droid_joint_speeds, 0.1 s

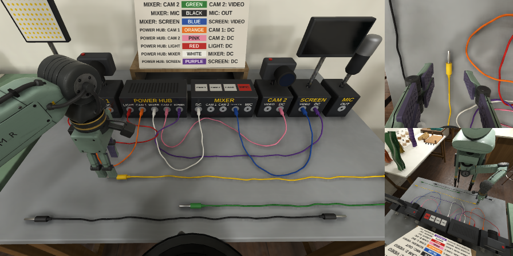R joints -102 104 72 128 -109 -96 -119, 516 214 907, 1 5 -100, 100 1 1, 50. Torso joints 592. Base. Head 0 46. Camera 236 0 1322, 70 0 -72, 0 -100 0

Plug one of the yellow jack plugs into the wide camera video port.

[0.05, -0.07, 0.17, 0.18, 0.15, 0.13, -0.21, 0.77, 0.000, 0.000, 0.000, 0.00, 0.00, 0.00]
